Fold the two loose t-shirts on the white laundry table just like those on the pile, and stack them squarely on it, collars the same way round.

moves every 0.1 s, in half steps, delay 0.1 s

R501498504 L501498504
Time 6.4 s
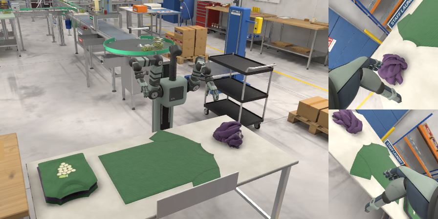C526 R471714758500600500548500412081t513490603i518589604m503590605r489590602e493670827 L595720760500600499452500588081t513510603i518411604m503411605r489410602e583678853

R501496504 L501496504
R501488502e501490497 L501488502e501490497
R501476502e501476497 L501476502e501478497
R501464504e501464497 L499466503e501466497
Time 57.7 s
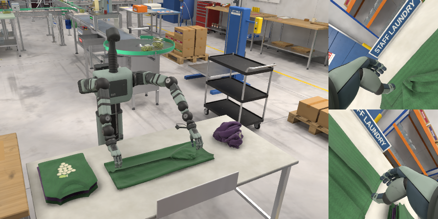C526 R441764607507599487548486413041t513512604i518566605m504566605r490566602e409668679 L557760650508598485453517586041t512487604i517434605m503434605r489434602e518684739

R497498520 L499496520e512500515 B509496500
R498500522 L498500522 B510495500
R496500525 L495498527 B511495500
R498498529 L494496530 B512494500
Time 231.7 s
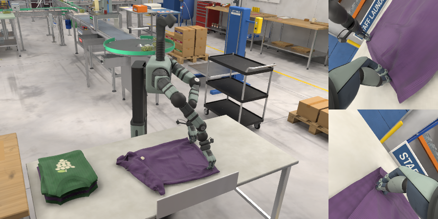C526 R581782627500600500548500413000t513536605i518543606m505543606r490539602e527677647 L557782701500600500465500594000t513468605i519458605m507459605r489462602e566702786

R501476504494498496500 L496478508495508498500
R505456502493494494500 L495458510493510498500
R507442502492494495500m499488493 L490442514490512497500
R514438503492494495500 L484438521489516498500
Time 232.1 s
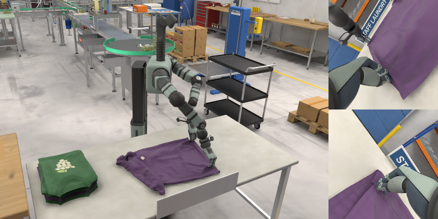C526 R582776627503600496551496414000t513536605i518543606m505543607r490539602e524675646 L557776702501600496470504595000t513468605i519458605m507459605r489462602e569699788

R520440503492494495500 L484440525489516498500e527474539
R526442501492494495500 L483442530490514497500
R530444501492494495500t505534482i497479490 L482444532491512499500
R530444501492496495500 L480446531491512499500
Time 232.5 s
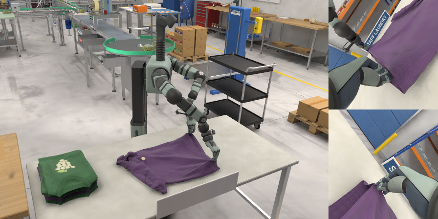C526 R587764626507599490554488417000t512537605i518543606m502541606r490539602e520671644 L553763707503599488481512597000t512468605i519459605m507459605r489462602e575693796

R530446500494496496500 L480448531493510498500
R526454501495496498500 L482458526496508500500
R518468502497498497500 L488470519496506500500e508490521
R507482502 L493482511
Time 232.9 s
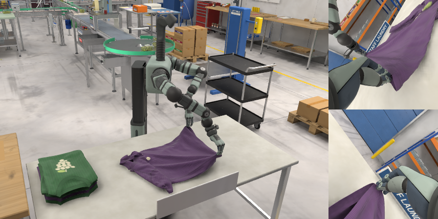C526 R593754626509599486556484419000t512537605i519542606m502541606r490539602e520667644 L550754712502599483487517598000t512468605i519459605m507459605r489462602e579687803

L498494505500502500500
hold
hold
hold
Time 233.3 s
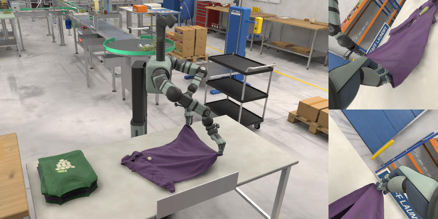C526 R594753626510599486556483419000t512537605i519542606m502541606r490539602e519667644 L550753713502599483489517598000t512468605i519459605m507459605r489462602e580686804

R499498503
hold
L498498505
hold
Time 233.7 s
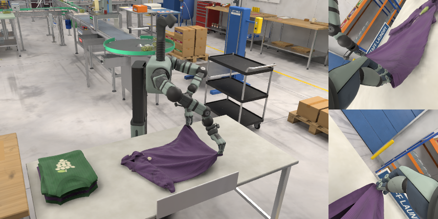C526 R594753626510599486556483419000t512537605i519542606m502541606r490539602e520667644 L550753713502599483489517598000t512468605i519459605m507459605r489462602e580686804

hold
L499500503
hold
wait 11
R501480508497498499500 L499480509497502499500
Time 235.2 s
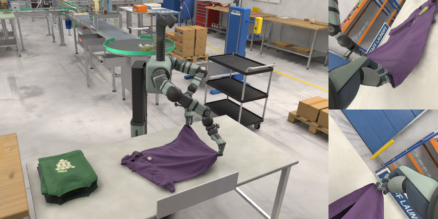C526 R594753626510599486556483419000t512537605i519542606m502541605r490539602e520667644 L550753713502599483489517598000t512468605i519459605m507459605r489462602e580686805

R507460512497496497500 L502460516496506500500
R511436519495494493500 L507438523492510501500
R515422524495494491500 L509424529490512502500e512460549
R518414525493494492500 L509416531489512500500e512456555
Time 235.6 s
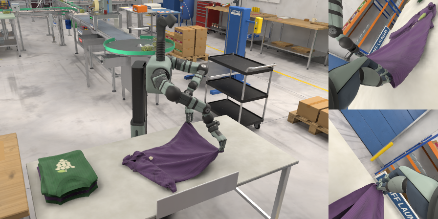C526 R596746628513598485557480421000t512537605i519542606m502541605r490539602e517665644 L550745715501598480493520598000t512468605i519459605m507459605r489462602e582681809

R519412523493494492500e494484500 L511414530491512499500e506448551
R521412522495494491500e496484501 L514414527491512499500e504444552
R518414521495494493500e501480504 L514416525492512501500e502450551
R520414520495494493500t505535482e508476505 L515414524492510501500e498454546
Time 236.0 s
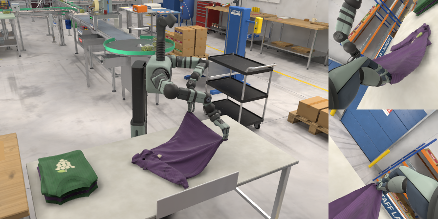C526 R600728632519596481560473424000t512537605i519542605m502541605r490539602e515662644 L553728721500596473501527596000t512468605i519459605m507459605r489462602e583671820

R520414520493496494500e514474508 L517414523492510501500
R522412519493496494500 L519414523492510501500
R522414518495494491500 L518416521492510501500
R523414517495494491500m503489495 L520414518492508501500i496519490
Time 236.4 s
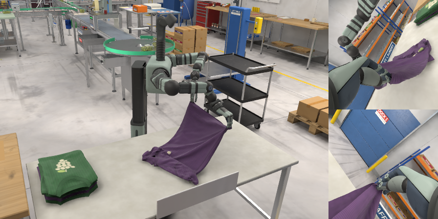C526 R605710636524594478561467428000t512537605i519542605m502541605r490539602e516656645 L557710725497594467508533594000t512468605i519459605m507459605r489462602e582661830

R521416516493496492500 L522414518494506500500t505466482
R522412518492496490500 L522414518494504500500e487470533
R522414518495496491500i496480490 L522414519494504500500
R523414517495496491500m503490494 L524416519494504502500
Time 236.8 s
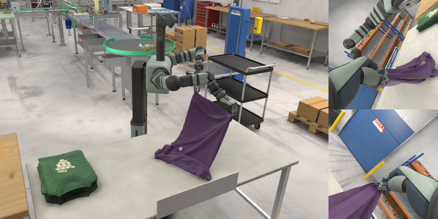C526 R611692639531592475561460432000t512537605i519542605m502540606r490539602e518650647 L562692729495593463513538592000t511463604i518464603m507456607r489462602e579652838

R523414517493496492500 L524414519494504502500
R522414518495496491500t505535481 L524416519492504501500
R522414518495496491500 L524416519492504501500
R522414518495496491500 L522416519494504500500e489482511
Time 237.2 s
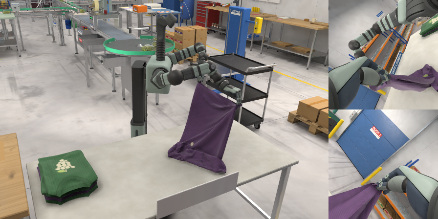C526 R616674642538589473561454435000t512537605i519541605m502540606r490539602e520643650 L567674732493591459515542590000t511463604i518464603m507456607r489462602e576646844

R523414517492496490500 L524414519494504500500
R522414518494496489500e517474522 L524414519494504502500
R521414516494496489500e517476522 L523414517494504502500
R521414516492494490500 L522414518492504501500
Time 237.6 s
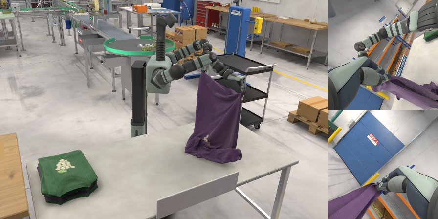C526 R622656645544585470559447439000t512537605i519541605m502540606r490539602e523636655 L573656735491589455518546587000t511463604i518464603m507456607r489462602e573641846

R521414516492494490500 L522416518492504501500
R520414518495496491500 L522414518494504500500
R520412518495496491500 L522414518494504500500
R521412516495494491500 L523414517
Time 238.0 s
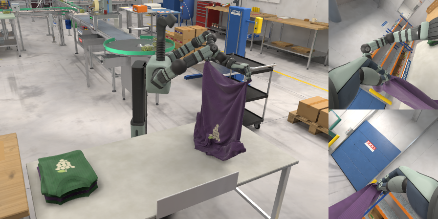C526 R627638648550580468558441444000t512537605i519541605m502540606r490539602e526630660 L578638738488587451520550584000t511463604i518464603m507456607r489462602e570635845

R521414516495494491500 L523414517496502501500
R519414516495496491500 L521414516494504502500
R519414516496496491500 L521414516494504500500
R518414515496494489500 L521414516494502500500
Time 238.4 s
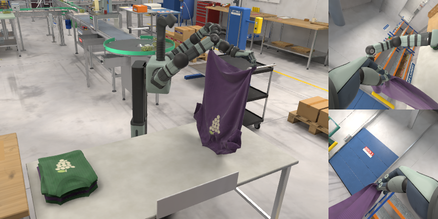C526 R632620651556576467556436448000t512537605i519541605m502540606r490539602e529623668 L583620741486585449521553582000t511463604i518464603m507456607r489462602e566627840

R518416515494494489500 L519416516494502500500
R513432512495496491500 L513432512494502502500
R508448510495496493500 L508448510496502500500
R502472506 L505472507
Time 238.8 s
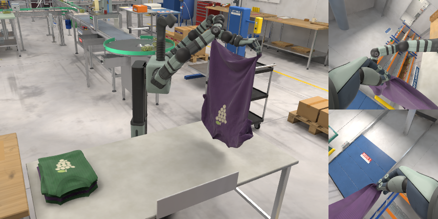C526 R637604653562571467554431452000t512537605i519541605m502540606r490539602e532617677 L587603744484583446523556579000t511463604i518464603m507456607r489462602e562620832

R499490503499498496500
R497498503499500498500
hold
hold
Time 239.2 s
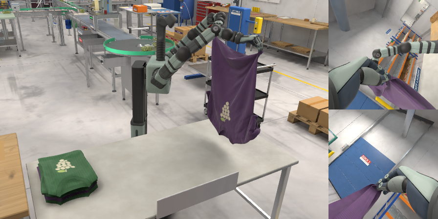C526 R637600653564569467553429454000t512537605i519541605m502540606r490539602e533617679 L588600744485582445523557579000t511463604i518464603m507456607r489462602e561618829

hold
hold
hold
R495498504
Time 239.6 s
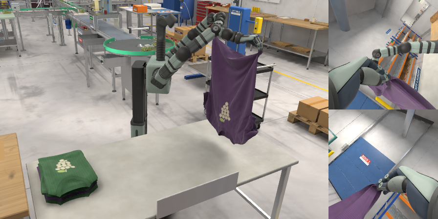C526 R637600654564570467553429453000t512537605i519541605m502540606r490539602e533617679 L588600744485582445523557579000t511463604i518464603m507456607r489462602e561618829

hold
hold
hold
hold
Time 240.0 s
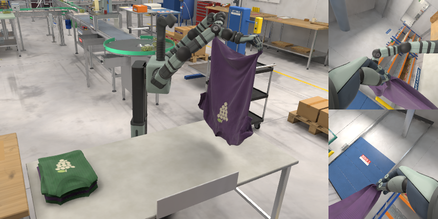C526 R637600654564569467553429453000t512537605i519541605m502540606r490539602e533617679 L588600744485582445523557579000t511463604i518464603m507456607r489462602e561618829

hold
hold
hold
hold
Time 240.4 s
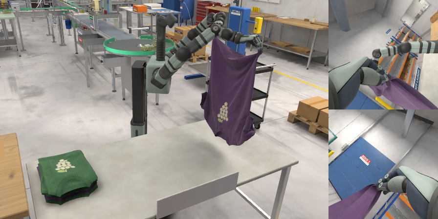C526 R637600654564570467553429453000t512537605i519541605m502540606r490539602e533617679 L588600744485582445523557579000t511463604i518464603m507456607r489462602e561618829

hold
hold
hold
hold
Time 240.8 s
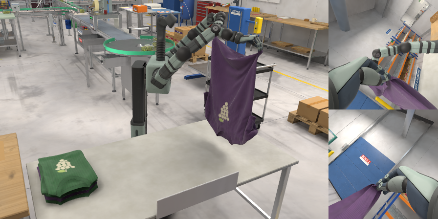C526 R637600654564570467553429453000t512537605i519541605m502540606r490539602e533617679 L588600744485582445523557579000t511463604i518464603m507456607r489462602e561618829

hold
hold
hold
hold
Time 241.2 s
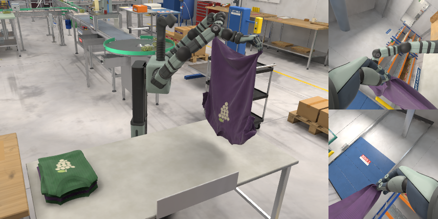C526 R637600654564570467553429453000t512537605i519541605m502540606r490539602e533617679 L588600744485582445523557579000t511463604i518464603m507456607r489462602e561618829

hold
hold
hold
hold
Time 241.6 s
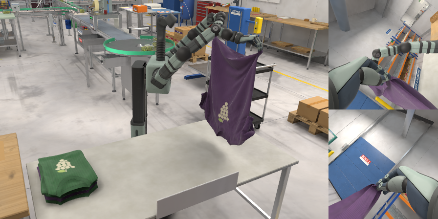C526 R637600654564570467553429453000t512537605i519541605m502540606r490539602e533617679 L588600744485582445523557579000t511463604i518464603m507456607r489462602e561618829

hold
hold
hold
hold
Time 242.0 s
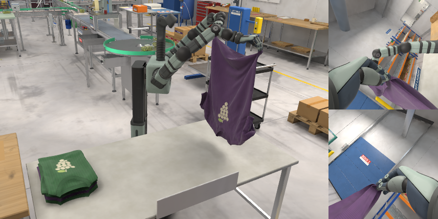C526 R637600654564570467553429453000t512537605i519541605m502540606r490539602e533617679 L588600744485582445523557579000t511463604i518464603m507456607r489462602e561618829

hold
hold
hold
hold
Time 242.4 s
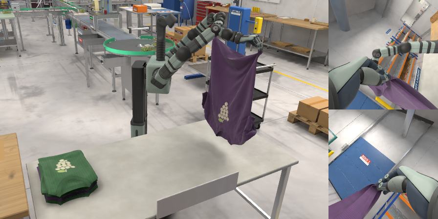C526 R637600654564570467553429453000t512537605i519541605m502540606r490539602e533617679 L588600744485582445523557579000t511463604i518464603m507456607r489462602e561618829

hold
hold
hold
hold
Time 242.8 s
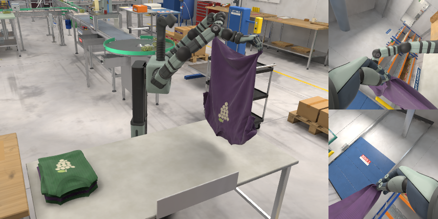C526 R637600654564570467553429453000t512537605i519541605m502540606r490539602e533617679 L588600744485582445523557579000t511463604i518464603m507456607r489462602e561618829

R486506497501502502500 L483508500
R474518488501504504500e492510479 L470518494
R460530479502506506500e478516463 L456530486
R450540474502506506500e469520452 L447540479e524532523
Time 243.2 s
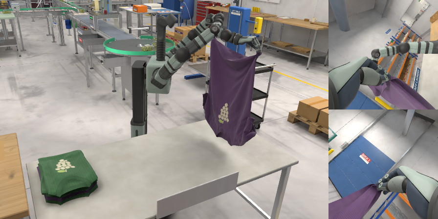C526 R634603652562571466553430452000t512537605i519541605m502540606r490539602e531617676 L585603743485582445523557579000t511463604i518464603m507456607r489462602e562619832

R445544472501504504500 L442546477e527536522
R446548471501504504500 L441548475
R449548472502504506500 L444548476498502501500
R450548474503504507500 L447550477
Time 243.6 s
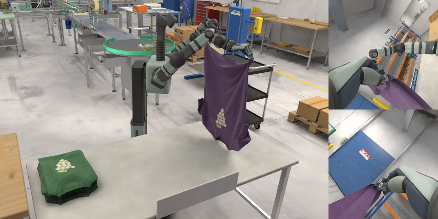C526 R623613645558573465554433449000t512537605i519541605m502540606r490539602e523622665 L573613737485582445523557579000t511463604i518464603m507456607r489462602e566626837

R450548476500502506500 L447552479
R448550477500502506500 L447552479500502500500
R448552477502502506500 L448552477
R450550476502502506500 L448552477498502501500
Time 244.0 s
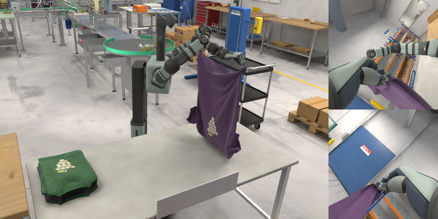C526 R613624639554576465556436447000t512537605i519541605m502540606r490539602e515629656 L563624732484582445524558578000t511463604i518464603m507456607r489462602e570632839

R452552475502502506500 L449554478498502501500
R451552478502502506500 L450554480
R452552480502502506500 L452554480500502500500
R451552478501502504500 L451554478e517522477
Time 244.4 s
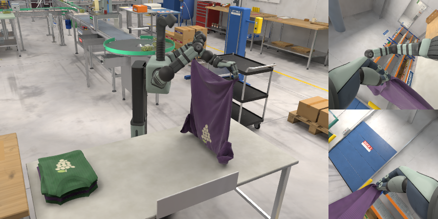C526 R603635633551579465557439445000t512537605i519541605m502540606r490539602e507638649 L553635727483581444524558578000t511463604i518464603m507456607r489462602e573636838

R452554475501502504500 L449554478
R452552475501502504500 L449554478
R451552478502502506500 L449554478498502501500
R452552480 L451554478
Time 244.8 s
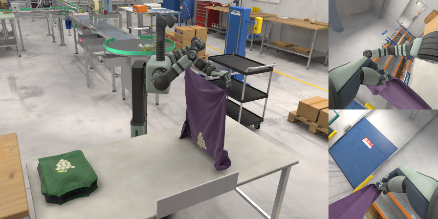C526 R593647627548581466558441444000t512537605i519541605m502540606r490539602e501650644 L542647721482581444525558577000t511463604i518464603m507456607r489462602e576640833

R453554477501502504500 L451554478
R455550476501502504500 L454552479
R461540481 L459542483
R471528490 L471530490499502498500e507514472
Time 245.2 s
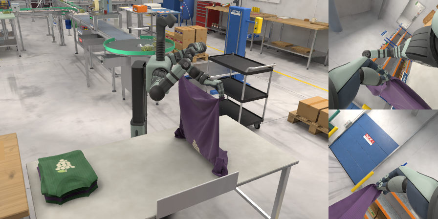C526 R584659622546582466559443442000t512537605i519542605m502540606r490539602e495664641 L533658716482581444525559577000t511463604i518464603m507456607r489462602e578642826

R482514496 L484516497
R493502503499502503500 L494504502
hold
R500498504501500502500
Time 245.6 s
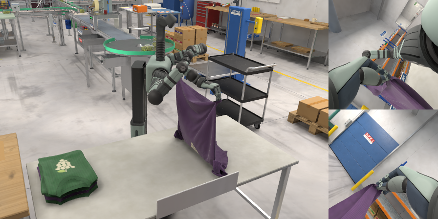C526 R581662621545583466559444442000t512537605i519542605m502540606r490539602e493670641 L530662715482581444526559577000t511463604i518464603m507456607r489462602e578644823

hold
hold
hold
hold
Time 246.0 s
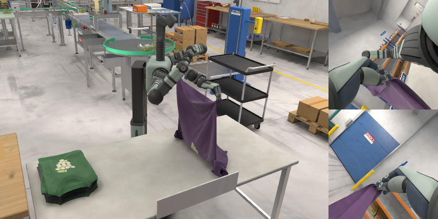C526 R581662620545583466560444442000t512538605i519542605m502540606r490539602e493670641 L530662715482581444526559577000t511463604i518464603m507456607r489462602e578644822

R500496504
hold
R500496504
hold
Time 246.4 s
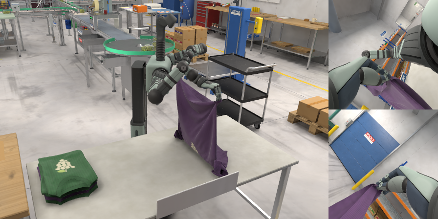C526 R581662621545583466560444442000t512537605i519542605m502540606r490539602e493669641 L530661715482581444526559577000t511463604i518464603m507456607r489462602e578644822

hold
hold
hold
hold
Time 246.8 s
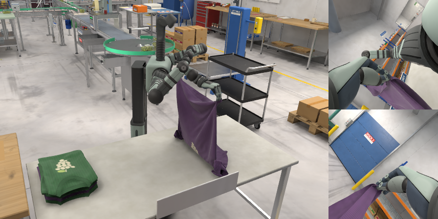C526 R581661621544583466560444442000t512537605i519542605m502540606r490539602e493669641 L530661715482581444526559577000t511463604i518464603m507456607r489462602e578644822

hold
hold
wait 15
L500498504
R500498506 B499499500
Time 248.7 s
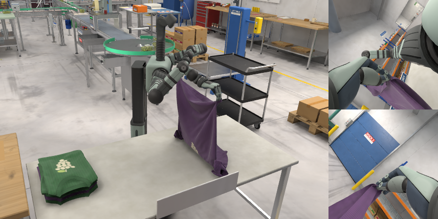C526 R581661621545583466560444442000t512538605i519542605m502540606r490539602e493669641 L530661715482581444526559577000t511463604i518464603m507456607r489462602e578644822

R503498507 L502498506 B498498500
R502496506 L502498506 B497498500
R502496506 L504498505 B496498500
R505498507 L505500509 B496498500
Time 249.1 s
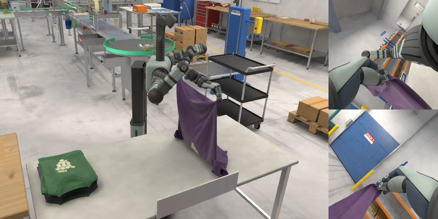C526 R582661621544583466560444442000t512538605i519542605m502540606r490539602e493669641 L530661715482581444526559577000t511463604i518464603m507456607r489462602e578644823

R508498510 L506500511 B496497500
R508498510 L508498510 B495496500
R510498509 L512498508 B494496500
R510498509 L512500508 B494496500
